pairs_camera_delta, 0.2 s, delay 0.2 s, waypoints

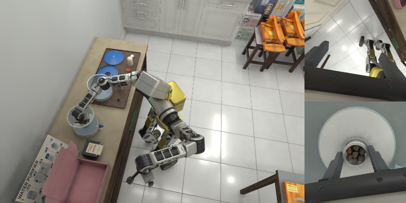R -548 160 1660, -7 36 93, 96 -24 17, 54. L -38 370 1047, -1 53 85, -49 -74 46, 110. Base. Camera 1591, 1 -53 -85

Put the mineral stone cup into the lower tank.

R: position x=+0 y=-1 z=-1 grip=+14 | L: position x=+0 y=+0 z=+0 | base forward=+0 left=+0 turn_left=+0.0
